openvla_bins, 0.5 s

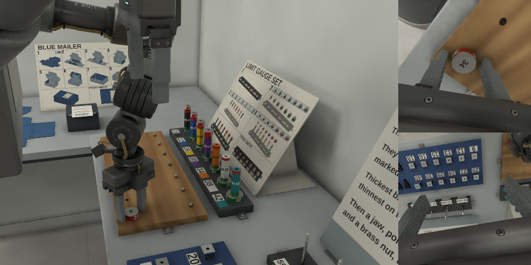R -74 -73 530, -3 91 41, -40 -39 83, 110. L -157 179 857, -3 91 41, 67 -29 69, 48. Base. Camera 540, 3 -91 -41

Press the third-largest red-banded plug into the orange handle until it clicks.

128 128 128 128 128 128 255 128 129 128 128 128 128 18 128 128 128
